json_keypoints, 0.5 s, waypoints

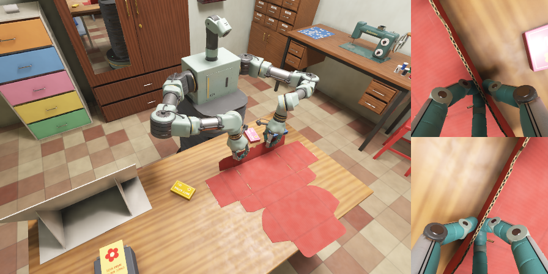R 459 -105 57, 12 23 -96, 99 -11 10, 0, tips 0 -11 146, 6 3 146, -6 4 146. L 474 65 56, 8 -25 -97, -99 6 -10, 0, tips 0 12 146, 6 -3 146, -5 -3 147. Base. Camera 942 -610 876, -59 37 -71, 53 85 1
{"right": {"points": [444.1, -133.0, 172.4, 448.8, -104.0, 55.6, 468.8, -106.2, 57.6], "thumb": [0.0, -10.9, 146.5], "index": [5.6, 3.3, 145.9], "middle": [-5.6, 4.1, 146.3]}, "left": {"points": [464.4, 94.8, 171.6, 463.7, 65.6, 54.8, 483.9, 64.3, 56.8], "thumb": [0.0, 11.9, 146.2], "index": [6.4, -2.6, 145.9], "middle": [-4.8, -3.1, 146.8]}, "base": [0.0, 0.0, 0.000]}

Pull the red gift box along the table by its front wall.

{"right": {"points": [422.3, -122.2, 171.9, 425.5, -93.0, 55.1, 445.3, -94.1, 57.1], "thumb": [0.0, -0.3, 141.2], "index": [-6.4, -3.4, 138.5], "middle": [7.1, -3.6, 138.0]}, "left": {"points": [430.6, 107.6, 171.3, 431.5, 78.4, 54.5, 451.4, 78.2, 56.4], "thumb": [0.0, 1.6, 141.0], "index": [-6.3, 3.7, 137.6], "middle": [9.8, 5.5, 136.6]}, "base": [0.3, -0.2, 0.000]}
